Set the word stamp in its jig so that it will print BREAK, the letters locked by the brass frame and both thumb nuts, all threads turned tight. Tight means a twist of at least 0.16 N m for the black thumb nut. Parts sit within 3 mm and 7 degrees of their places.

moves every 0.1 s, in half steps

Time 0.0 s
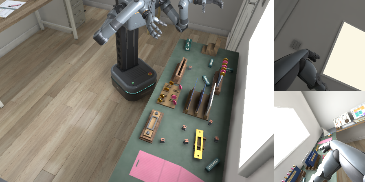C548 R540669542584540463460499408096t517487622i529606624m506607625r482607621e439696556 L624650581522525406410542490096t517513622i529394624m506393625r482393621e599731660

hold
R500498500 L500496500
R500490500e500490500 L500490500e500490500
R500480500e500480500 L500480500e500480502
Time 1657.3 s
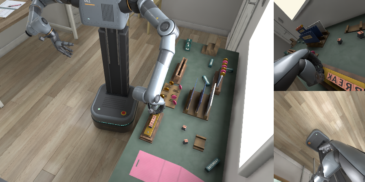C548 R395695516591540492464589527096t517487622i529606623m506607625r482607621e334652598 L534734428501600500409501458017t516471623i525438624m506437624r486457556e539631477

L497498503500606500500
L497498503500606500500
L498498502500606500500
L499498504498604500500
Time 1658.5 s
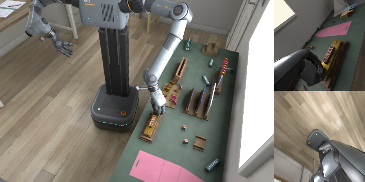C548 R395695516591540492464589527096t517487622i529606623m506607625r482607621e334652598 L532734429501600500439500579018t517471623i525436625m506436625r486457556e554617489

Lt500501500i500499500
Lt500502500i500499500m500499500
Lt500502500i500498500m500498500
Lt500505500i500496500m500495500
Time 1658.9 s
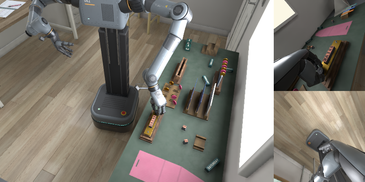C548 R394695516591540492464589527096t517487622i529606623m506607625r482607621e334652598 L532734429500600500438500579023t516473623i525434625m506433625r486457556e554617489

Lt500506500i501492499m500492499r500501504
Li501494500r500501505
Lm500497500r500501505
Lr500501505
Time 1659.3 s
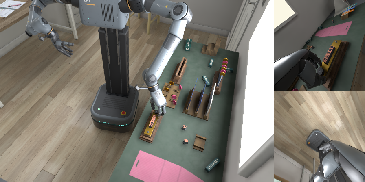C548 R394695516591540492464589527096t517487622i529606623m506607625r482607621e334652598 L532734429500600500438500578035t516478623i526427625m506426624r487458562e554617489

L502494500500482500500r500501505e492498492
L502484500500458500500r500501504
L500480498500430500500t500501501
L499480496500408500500
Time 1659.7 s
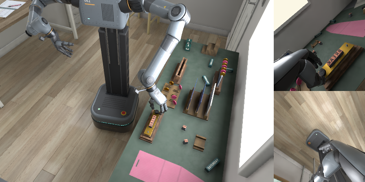C548 R395695516591540492464589527096t517487622i529606623m506607625r482607621e334652598 L533731429500600499412500548036t516479624i526427625m506427624r487459566e551618486

L499488496502396500500
L502496498502392500500e454536459
L502500500500392500500
L502500500500394500500
